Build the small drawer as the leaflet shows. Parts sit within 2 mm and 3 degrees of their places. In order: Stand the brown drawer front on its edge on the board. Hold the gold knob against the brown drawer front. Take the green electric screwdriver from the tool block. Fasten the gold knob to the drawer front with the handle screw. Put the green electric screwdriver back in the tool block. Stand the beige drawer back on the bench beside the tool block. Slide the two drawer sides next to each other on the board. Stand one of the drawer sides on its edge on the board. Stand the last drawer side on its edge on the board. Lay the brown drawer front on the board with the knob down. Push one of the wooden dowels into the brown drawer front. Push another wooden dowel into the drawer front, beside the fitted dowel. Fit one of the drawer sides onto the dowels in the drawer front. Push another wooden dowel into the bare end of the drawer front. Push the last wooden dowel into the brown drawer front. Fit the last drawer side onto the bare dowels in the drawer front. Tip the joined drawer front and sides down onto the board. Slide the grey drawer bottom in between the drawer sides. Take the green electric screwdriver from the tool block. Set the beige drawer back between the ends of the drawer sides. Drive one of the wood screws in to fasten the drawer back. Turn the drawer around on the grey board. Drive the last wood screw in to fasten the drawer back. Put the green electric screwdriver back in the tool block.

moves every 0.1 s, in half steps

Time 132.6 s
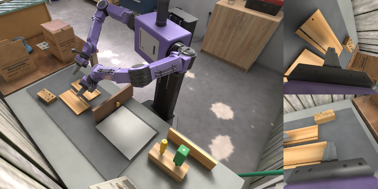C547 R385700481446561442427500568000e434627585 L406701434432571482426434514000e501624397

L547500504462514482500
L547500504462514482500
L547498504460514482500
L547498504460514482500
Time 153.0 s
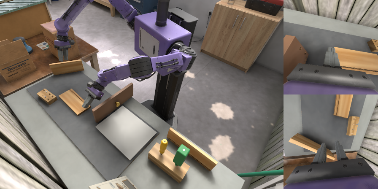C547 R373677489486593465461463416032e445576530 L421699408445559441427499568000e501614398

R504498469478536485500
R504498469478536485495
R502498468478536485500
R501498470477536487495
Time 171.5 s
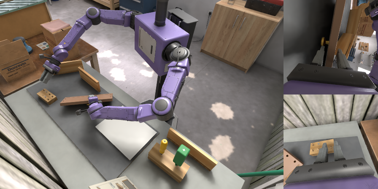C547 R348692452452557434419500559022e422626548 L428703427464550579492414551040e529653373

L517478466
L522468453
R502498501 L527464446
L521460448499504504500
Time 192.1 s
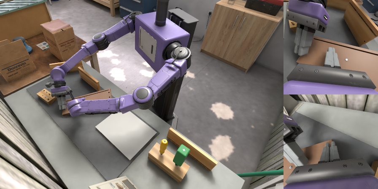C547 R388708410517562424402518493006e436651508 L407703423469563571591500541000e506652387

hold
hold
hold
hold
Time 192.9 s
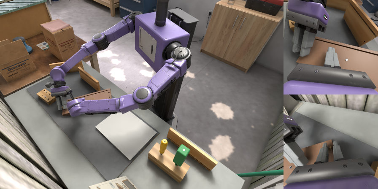C547 R387708410517562424402518493022e436650508 L407703423469563571591500541000e506652387

hold
R498502499
R498498499
R496490500
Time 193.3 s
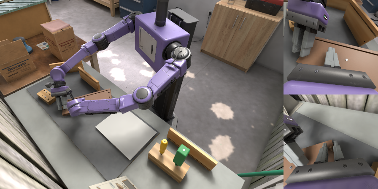C547 R388708410517562424402518493022e436650508 L407703423469563571591499541000e506652387

R494482500
R492472499
R492466499
R498470499
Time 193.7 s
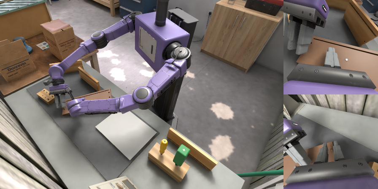C547 R387702410517563424402518493022e434648510 L407703423469563571591499541000e506652387

R507480498
R515494499
R519504501
R516514502
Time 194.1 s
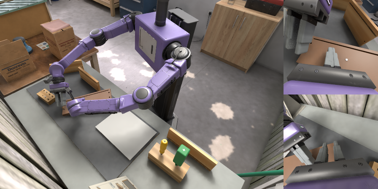C547 R388700410517563424402518493022e430647516 L407703423469563571591499541000e506652387

R510520502
R506522500
R503522499
R503524499
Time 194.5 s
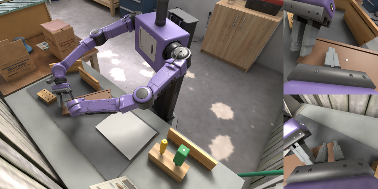C547 R390702410516562423402518493022e430648517 L407703423469563571591500541000e506652387

R503526499
L498516499
R501522498503500497500
hold
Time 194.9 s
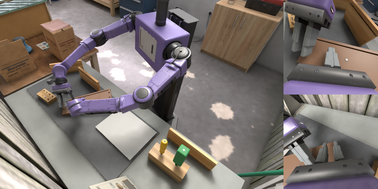C547 R391702410516561423402517493021e430649517 L407703423468563571591500541000e506652387

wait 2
R500516500
R498508499
R495492502
R491474507
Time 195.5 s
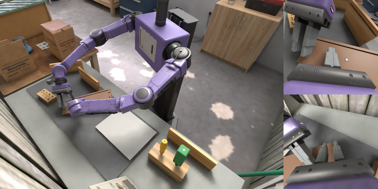C547 R391702410516562423402518494022e430648518 L407703423468563571591500541000e506652387

R481460516500506500500
R471462526501512503500 L498514499
R460476538500522506500
R451488546499530508500
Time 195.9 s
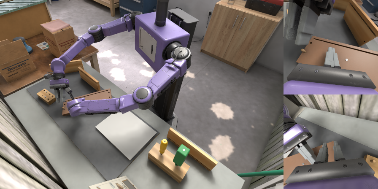C547 R386695415510563423401516500022e426644525 L407703423469563571591499541000e506652387

R446498554498534510500
R442500558498536510500
R442502558498538510500
R442504558498538510500
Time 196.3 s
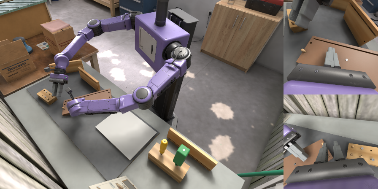C547 R376695425488562422403510523022e423641538 L407703423469563571591499541000e506652387

R442502558498538510500
R442502559500538511500
R444502558500538511500
R449504556499536508500
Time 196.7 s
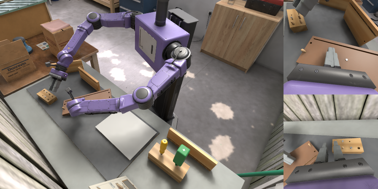C547 R367695435468560427410504542022e422631545 L407703423469563571591499541000e506652387

R461504543498528506500
R470502529499520504500
R481502516499512502500
hold
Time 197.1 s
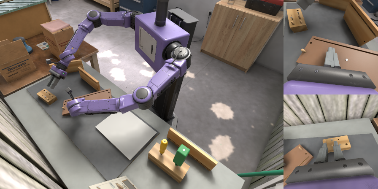C547 R361694443454558433418500557022e422631548 L407703423469563571591499541000e506652387

hold
hold
R494506493
R492512488
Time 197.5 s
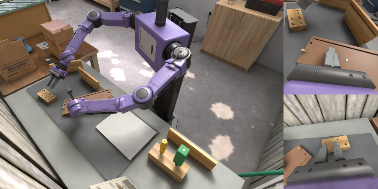C547 R360695443453558433418501558022e422631548 L407703423469563571591499541000e506652387

R488520481500498500500
R483526477
R481532476
R484532479501500503500
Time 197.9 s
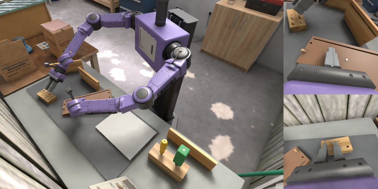C547 R358699439454557433418501557022e422633542 L407703423469563571591499541000e506652387

R489530483
R490524488
R492520493
R493514495
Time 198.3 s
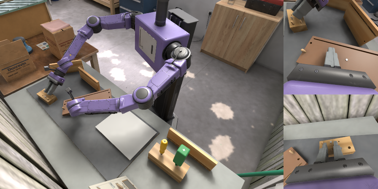C547 R356703437453557433418499557022e423636538 L407703423469563571591499541000e506652387

hold
hold
hold
R498504499501500498478
hold
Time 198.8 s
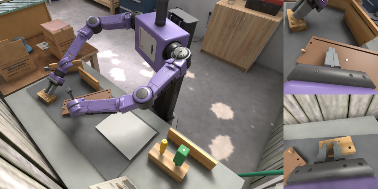C547 R356704437453557433418499557013e423636537 L407703423469563571591499541000e506652387

hold
hold
hold
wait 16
R498498499
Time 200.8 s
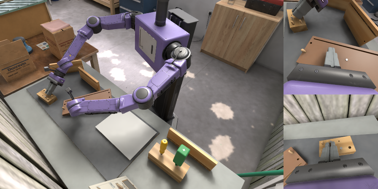C547 R356704437453557433418500557006e423636537 L407703423469563571591499541000e506652387

R498490499
R498476499
R501464498500498500500e498464506
R510452495499490497500e499442502 Le499506502
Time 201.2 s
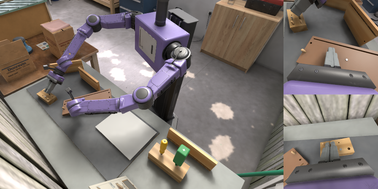C547 R357700437453557433418500557006e422633538 L407703423469563571591499541000e506652387

R521444491500484496500e499448508
R535448487499474491500e500484530
R548458486500466489500
R556472482499458487500
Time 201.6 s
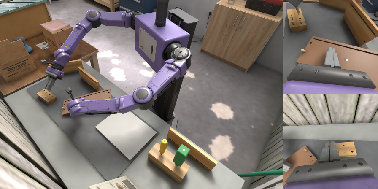C547 R362690435465559427411503545006e422628542 L407703423469563571591499541000e506652387

R559486484498456489500
R559498484496454488500
R559508484496456488500
R557524485498456489500
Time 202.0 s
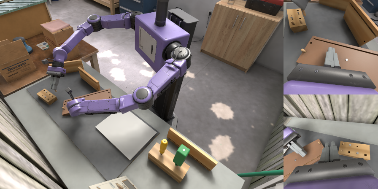C547 R372688433488560421403510522006e422638545 L407703423469563571591499541000e506652387

R554536486500460489500
R542540490499468491500
R531532492498478493500
R515520495500488496500
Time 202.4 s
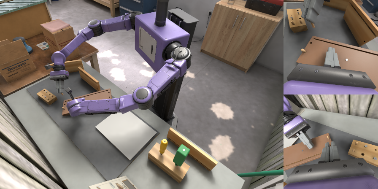C547 R382694430512559420402517498006e424644540 L407703423469563571591499541000e506652387

hold
R498504499500498500500
hold
hold
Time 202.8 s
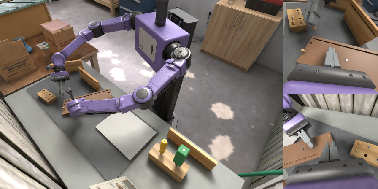C547 R383695430515558420402518495006e424645539 L407703423469563571591499541000e506652387

R500504489
R499508478
R503512463502500501500
R503516452
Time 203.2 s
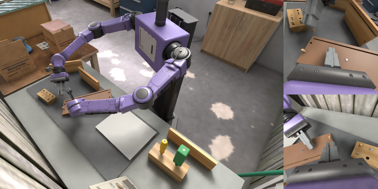C547 R383696428515558420402518495006e424645536 L407703423469563571591500541000e506652387

R505520453
R504522461
R503524475
R502526488
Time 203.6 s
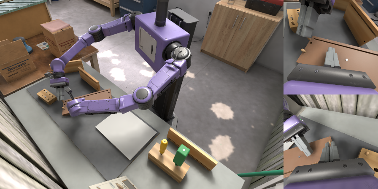C547 R384700420515559421402517495006e426647528 L407703423469563571591499541000e506652387

R501526496
R503522499501500498500
R502518501
R500516500
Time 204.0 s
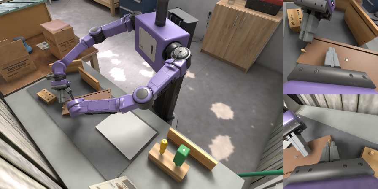C547 R385703419515559421402518495006e427649526 L407703423469563571591499541000e506652387

R500514500
R503512499
R503510499
hold
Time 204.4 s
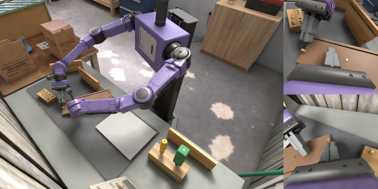C547 R385704420514559420402518496006e427650526 L407703423469563571591499541000e506652387

hold
hold
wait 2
R503508499
R503510499502500501505
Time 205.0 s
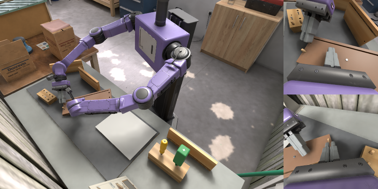C547 R385705420514559420402518496006e427650526 L407703423469563571591499541000e506652387

R503514499
R502516501503500499516
R502518501
hold
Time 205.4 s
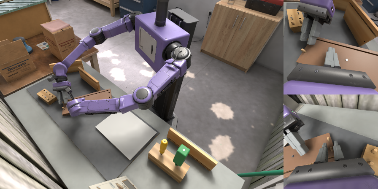C547 R386707420514559421402518496022e428651526 L407703423469563571591499541000e506652387

hold
R496500499
R496492499
R494482500
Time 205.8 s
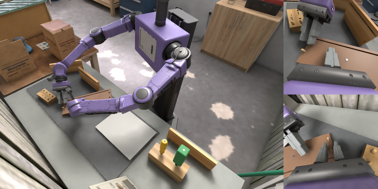C547 R385706420514560421402518496022e428650526 L407703423469563571591499541000e506652387

R494472500
R494470500
R502476501
R511486500
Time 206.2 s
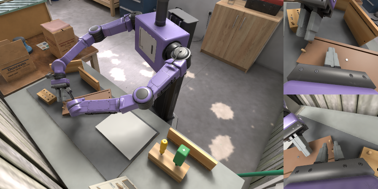C547 R385701420514560421402518496022e426648528 L407703423469563571591499541000e506652387

R517496500
R519506501
R515516501
R508522501
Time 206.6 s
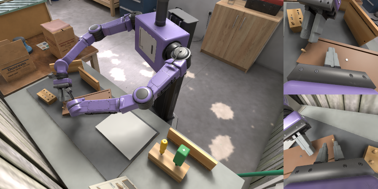C547 R388701420514560421402518496022e426647531 L407703423469563571591499541000e506652387

R503522499
R504528500
R503528499
R503528499
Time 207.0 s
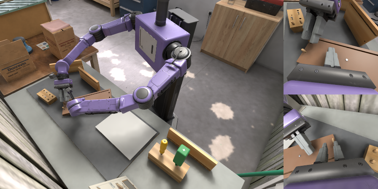C547 R389702421513559420401517496022e426649532 L407703423468563571591500541000e506652387

R503526499 L498516499
hold
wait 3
R503528499
R503530499
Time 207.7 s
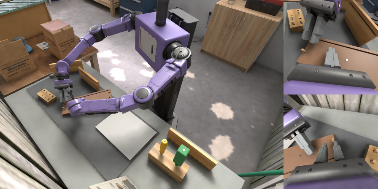C547 R389702420513558420401516496022e426649532 L407703423468563571591500541000e506652387

R504534500
R504536500
R504538500
R504538500
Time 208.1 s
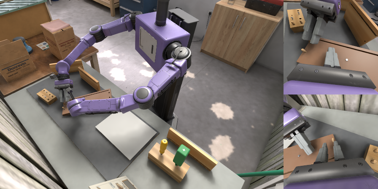C547 R389703420513558419401516496022e426650532 L407703423468563570591500541000e506652387

R504538500506498496500
L498518499
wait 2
R504540500
R504542500
R504544500
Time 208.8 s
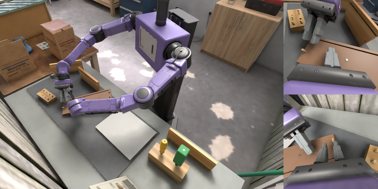C547 R389703421513557419401515496022e426650532 L407703423468563570591501541000e506652387

R506548500
R506550500
hold
R506552500
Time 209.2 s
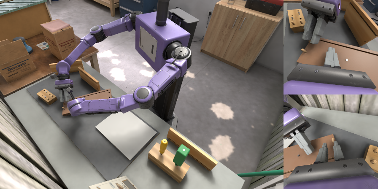C547 R389703421512556418401515496022e426650532 L407703423468563570591501541000e506652387

hold
hold
R504546500514498492500 L498520499
R505540498515498488500
R504532489518498487500
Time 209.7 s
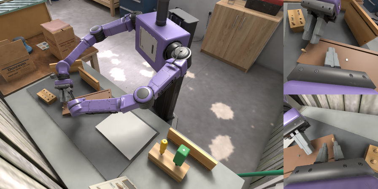C547 R389703421512557419401515496022e426650531 L407703423468563570591501541000e506652387

R506524479
R509520465512500492500
R514518450 L498518499
R515522448
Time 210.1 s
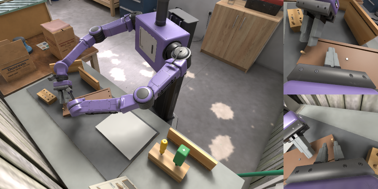C547 R389703416515561422402520497022e427648525 L407703422468564570591500541000e506652387

R515526459
R505520476
R502520488 L496516505
R501524498 L496514505
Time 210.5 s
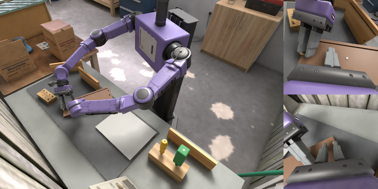C547 R392706411516562423402521497022e430650518 L407703422469564571591500541000e506652387

R503528499
R503534497 L496516505
R505538498
R507544498503498497500 L496518505
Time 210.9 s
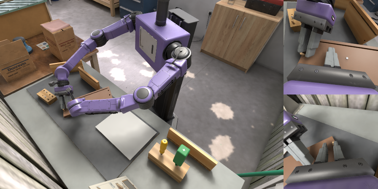C547 R392707411514561422402519497022e431651518 L407703422468564570591500541000e506652387

R507548498
R509552499
R509554499
L494520504
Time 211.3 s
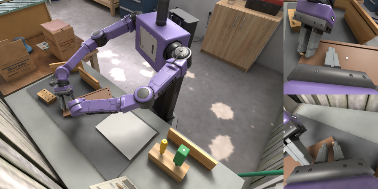C547 R391707411514561422402518497022e431651518 L407703423468564570591501541000e506652387

R493510495501500498500 L491508495501500498500
hold
R493508495
hold
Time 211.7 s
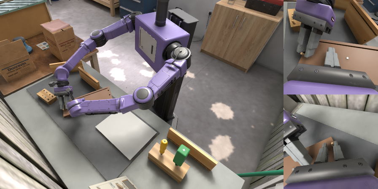C547 R391707410513562422402517497022e430651518 L407703422468564570591500541000e506652387

hold
R498502499
R496496499
R494484498
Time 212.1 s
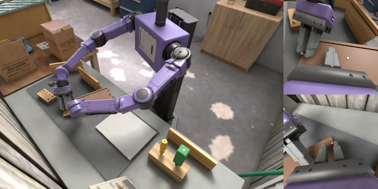C547 R391707410514561422402518497022e431650518 L407703422469564570591500541000e506652387

R492474499
R487466500
R485468501499502497500
R485472499
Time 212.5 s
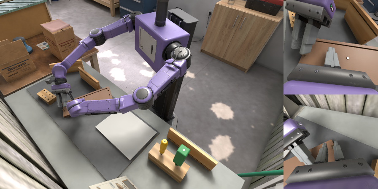C547 R389701410514561422402519497022e430648518 L407703422469564570591500541000e506652387

R487482500499502497500
R492490499
hold
hold
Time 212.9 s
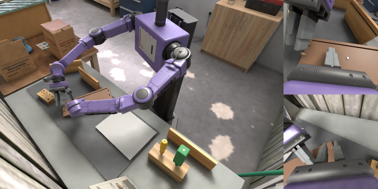C547 R387698410514560422402520498022e429646518 L407703422469564570591500541000e506652387

hold
hold
R499506497500504500500
R500508494501510503500
R502512490503516503500 L498508499
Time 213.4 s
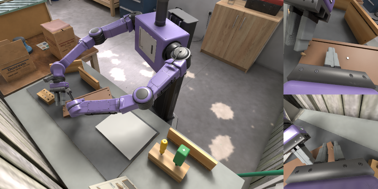C547 R387699410511561421402519501022e429647519 L407703422468564570591500541000e506652387

R503514486502520505500
R502514488503518503500
R501514492503512503500
R502516494
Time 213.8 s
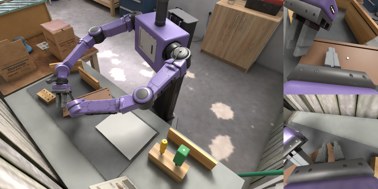C547 R388701408501562422402516511022e428646521 L407703422468564570591500541000e506652387

R502520494
R501524496
R501524496
R501520498
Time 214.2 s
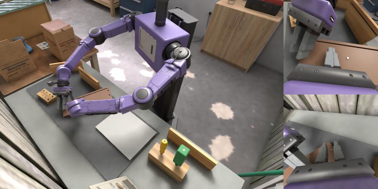C547 R388705407501563422402516512022e429647519 L407703422468564570591500541000e506652387

R501514498
R501508498
hold
hold
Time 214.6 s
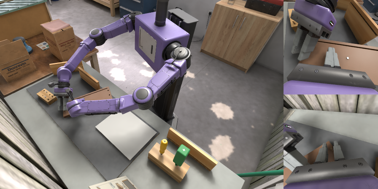C547 R389706407501563422402516512022e430648519 L407703422468564570591500541000e506652387

R498502499500500500478
hold
hold
hold
hold
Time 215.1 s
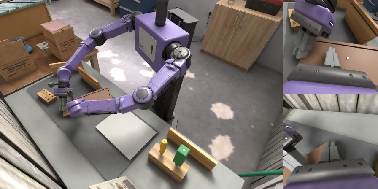C547 R389706407501563422402516512006e430648519 L407703422468564570591500541000e506652387

hold
hold
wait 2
R498500499500502500500 L498508499498502499500
R497500503500504500500 L497508501498504499500
